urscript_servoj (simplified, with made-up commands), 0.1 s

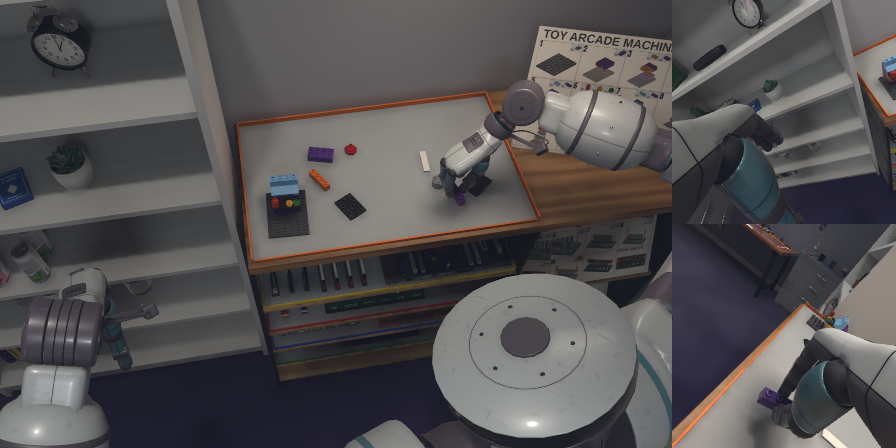R joints 142 75 -100 112 123 -65 -48, 631 -302 67, 0 3 -100, 17 98 3, 2, tips 21 42 153, 24 73 155, 9 56 79. L joints 53 92 21 120 92 -89 31, 561 473 275, 0 0 -100, -100 0 0, 119, tips 21 14 152, 30 -130 154, 6 -130 154. Torso joints 267. Camera 28 340 1183, 49 -26 -83, -47 -88 0
right: servoj([2.4698, 1.3044, -1.7377, 1.9555, 2.1515, -1.1405, -0.8450])
right: rq_move(251)
right: set_thumb([0.021, 0.042, 0.153])
right: set_index([0.024, 0.073, 0.155])
right: set_middle([0.009, 0.056, 0.079])
left: servoj([0.9249, 1.6044, 0.3667, 2.0988, 1.5982, -1.5607, 0.5385])
left: rq_move(0)
left: set_thumb([0.021, 0.014, 0.152])
left: set_index([0.030, -0.130, 0.154])
left: set_middle([0.006, -0.130, 0.154])
set_torso([0.267])

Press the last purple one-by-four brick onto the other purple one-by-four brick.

right: servoj([2.4264, 1.1897, -1.7178, 1.8944, 2.1695, -1.1243, -0.8942])
right: rq_move(255)
right: set_thumb([0.022, 0.052, 0.151])
right: set_index([0.026, 0.063, 0.152])
left: servoj([0.9258, 1.5966, 0.3669, 2.1008, 1.5949, -1.5640, 0.5393])
set_torso([0.269])
